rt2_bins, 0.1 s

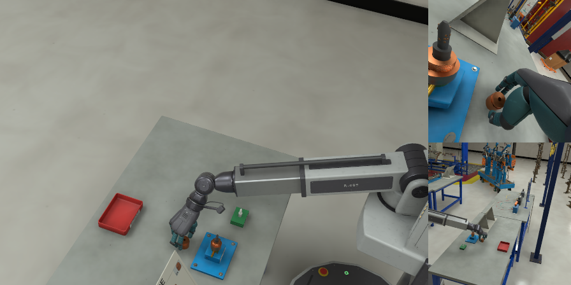R 651 392 846, -1 0 -100, 21 98 0, 45, tips 14 17 122, 24 77 123, 6 78 123, -8 29 69, -18 31 60. Camera 158 1344 2378, 29 -66 -70, -88 -47 8

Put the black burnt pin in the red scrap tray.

0 128 128 142 128 128 123 129 128 128 128 128 128 128 128 128 128 128 128 129 128 128 129
